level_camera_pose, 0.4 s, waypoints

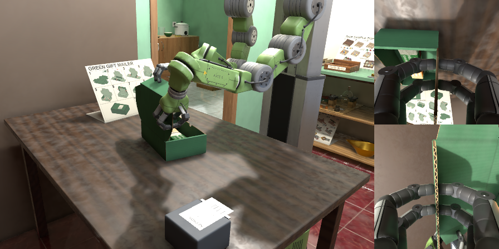R -118 282 1213, -81 41 -42, 37 91 18, 0, tips 18 -8 130, 18 6 130, -18 6 130, -18 -8 130. L -58 387 1021, -20 88 42, -89 2 -46, 0, tips 19 7 130, 18 -7 130, -18 -6 130, -18 8 130. Base. Camera 544, 1 35 94, 100 -2 0
R470570553419541458537591518000t500500500i500500500m500500500r500500500 L485597505480588542411502454000t500500500i500500500m500500500r500500500 B500500500

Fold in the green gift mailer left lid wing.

R470575554414526456523597512000t500512491i500480485m500480486r500522484 L485597505481588543411503454000t500488491i500520485m500521484r500479484
